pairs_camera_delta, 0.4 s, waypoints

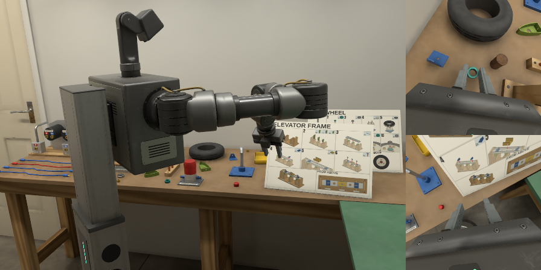R 277 73 1395, 30 71 64, 85 10 -52, 45. L -174 82 2001, 73 68 6, -17 27 -95, 25. Base. Camera 1444, -5 -96 -27

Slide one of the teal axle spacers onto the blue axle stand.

R: position x=+0 y=+0 z=-1 | L: position x=+118 y=-62 z=-76 rotation rx=+1.0 ry=+17.6 rz=+4.8 grip=-25
